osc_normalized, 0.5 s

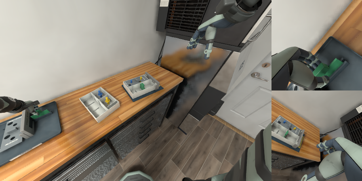R 445 -284 1457, 0 1 -100, 100 0 0, 81, tips 13 -10 103, 18 89 104, 3 90 105, -11 90 102. L 541 555 1094, -1 -1 -100, -86 -51 1, 28, tips 13 -19 104, 17 -59 106, 4 -60 106, -11 -60 102. Base. Head -8 43. Camera 136 -10 1579, 72 -10 -68, -14 -99 0

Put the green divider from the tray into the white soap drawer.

[0.000, 0.000, 0.000, 0.000, 0.000, 0.000, -1.00, 0.000, 0.000, 0.000, 0.000, 0.000, 0.000, 0.000, 0.000, 0.000, 0.000, 0.000, 0.000, 0.000, 0.000, 0.000, 0.000, 0.000, 0.000, 0.61, -0.005, -0.030, 0.000, 0.000, 0.053, 0.000, 0.000, 0.053, 0.000, 0.000, 0.042, 0.000, 0.000, 0.000, 0.000, 0.000, 0.000]
